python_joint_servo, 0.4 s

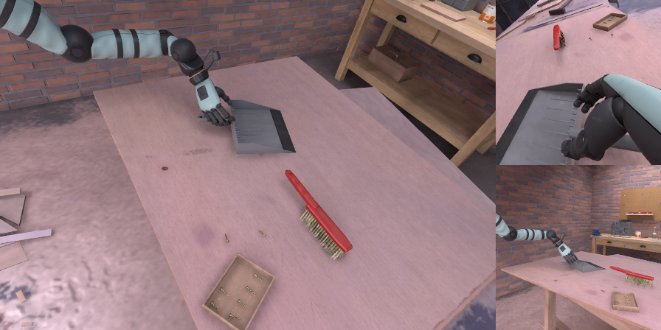R joints 3 42 52 62 -48 68, 674 -226 913, 71 -9 -70, -38 -88 -27, 56, tips 15 12 124, 24 83 126, 5 82 125, -14 82 122, -36 82 109. Torso joints 300. Base. Camera 220 -918 1536, 44 53 -72, 85 -51 15
arm.servo_j([0.054, 0.741, 0.908, 1.082, -0.845, 1.179])
arm.gripper.move(0.056)
arm.move_thumb(0.015, 0.012, 0.124)
arm.move_index(0.024, 0.083, 0.126)
arm.move_middle(0.005, 0.082, 0.125)
arm.move_ring(-0.014, 0.082, 0.122)
arm.move_little(-0.036, 0.082, 0.109)
torso.move(0.300)
base.move(0.000, 0.000, 0.000)

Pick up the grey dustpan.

arm.servo_j([0.047, 0.716, 0.822, 0.979, -0.788, 1.317])
arm.gripper.move(0.041)
arm.move_thumb(0.015, 0.019, 0.124)
arm.move_index(0.023, 0.074, 0.126)
arm.move_middle(0.005, 0.074, 0.125)
arm.move_ring(-0.014, 0.074, 0.122)
arm.move_little(-0.034, 0.075, 0.109)
